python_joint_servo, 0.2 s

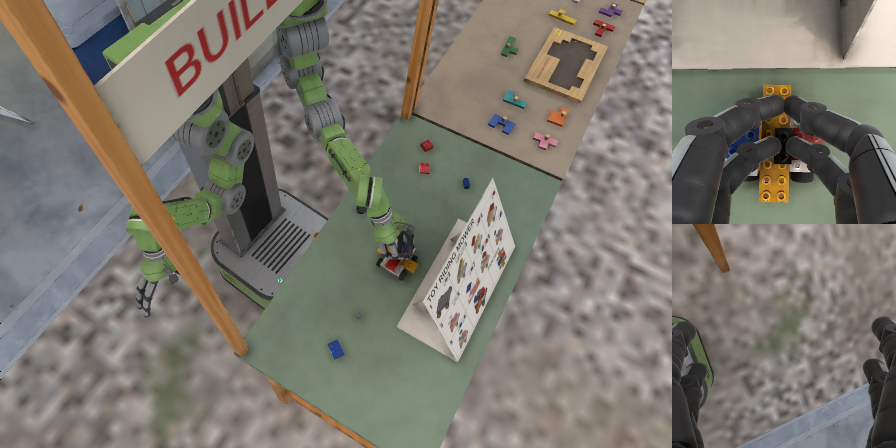R joints 83 -27 41 123 118 163 130, 157 -502 143, 20 -28 -94, -20 -95 24, 126, tips 18 -74 147, 18 74 147, -18 74 147, -18 -74 147. L joints -29 -14 75 44 12 -93 150, 582 -6 98, 51 2 -86, 5 -100 0, 0, tips 18 6 146, 18 -7 146, -18 -10 146, -18 9 146. Torso joints 662. Base. Camera 801 -612 1387, -29 39 -87, 80 60 0
right.servo_j([1.455, -0.475, 0.708, 2.146, 2.053, 2.842, 2.275])
right.gripper.move(0.126)
right.move_thumb(0.018, -0.074, 0.147)
right.move_index(0.018, 0.074, 0.147)
right.move_middle(-0.018, 0.074, 0.147)
right.move_ring(-0.018, -0.074, 0.147)
left.servo_j([-0.510, -0.250, 1.307, 0.760, 0.203, -1.619, 2.614])
left.gripper.move(0.000)
left.move_thumb(0.018, 0.006, 0.146)
left.move_index(0.018, -0.007, 0.146)
left.move_middle(-0.018, -0.010, 0.146)
left.move_ring(-0.018, 0.009, 0.146)
torso.move(0.662)
base.move(0.000, 0.000, 0.000)

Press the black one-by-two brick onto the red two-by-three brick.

right.servo_j([1.454, -0.476, 0.712, 2.144, 2.051, 2.844, 2.274])
left.servo_j([-0.509, -0.253, 1.308, 0.760, 0.202, -1.621, 2.614])
left.move_thumb(0.018, 0.004, 0.145)
left.move_index(0.018, -0.003, 0.145)
left.move_middle(-0.018, -0.004, 0.144)
left.move_ring(-0.018, 0.004, 0.144)
